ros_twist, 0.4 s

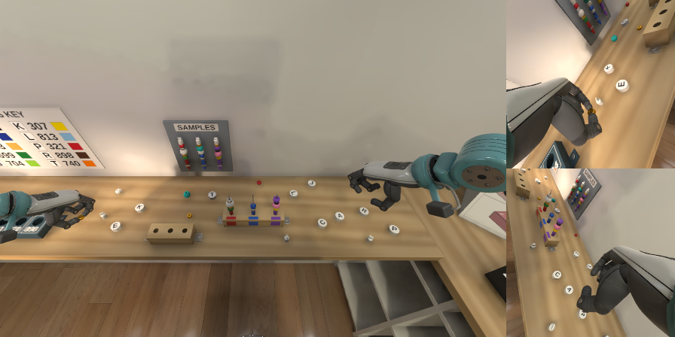R 427 -276 153, 1 0 -100, 82 57 1, 15, tips 17 26 106, 17 68 108, 6 44 74. L 438 496 39, 0 0 -100, -89 45 0, 2, tips 18 -34 105, 19 -58 107, 7 -44 70. Base. Head 0 45. Camera 135 0 547, 71 0 -71, 0 -100 0

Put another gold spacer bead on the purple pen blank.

right_twist: {linear: {x: 0.000, y: 0.000, z: 0.000}, angular: {x: 0.00, y: 0.00, z: 0.00}}
right_gripper: {position: 0.015}
right_thumb: {thumb_x: 0.000, thumb_y: 0.000, thumb_z: 0.000}
right_index: {index_x: 0.000, index_y: 0.000, index_z: 0.000}
right_middle: {middle_x: 0.000, middle_y: 0.000, middle_z: 0.000}
left_twist: {linear: {x: 0.009, y: -0.203, z: 0.096}, angular: {x: 0.01, y: -0.01, z: -0.57}}
left_gripper: {position: 0.000}
left_thumb: {thumb_x: 0.000, thumb_y: 0.000, thumb_z: 0.000}
left_index: {index_x: 0.000, index_y: 0.000, index_z: 0.000}
left_middle: {middle_x: 0.000, middle_y: 0.000, middle_z: -0.007}
cmd_vel: {linear: {x: 0.000, y: 0.000}, angular: {z: 0.000}}
head: {pan: 0.00, tilt: 0.00}
